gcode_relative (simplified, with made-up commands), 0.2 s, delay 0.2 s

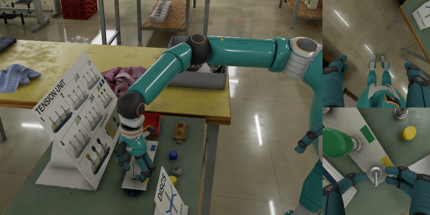R 620 -385 48, 0 0 -100, -18 98 0, 35, tips 0 -27 129, 12 26 130, -12 26 130. L 435 63 284, 0 0 -100, 0 -100 0, 126, tips 0 75 145, 12 -74 147, -12 -74 147. Camera 1033 243 734, -54 -66 -52, -77 63 0

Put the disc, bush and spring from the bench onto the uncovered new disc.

T1 G91 G1 X-17.4 Y5.1 Z29.7
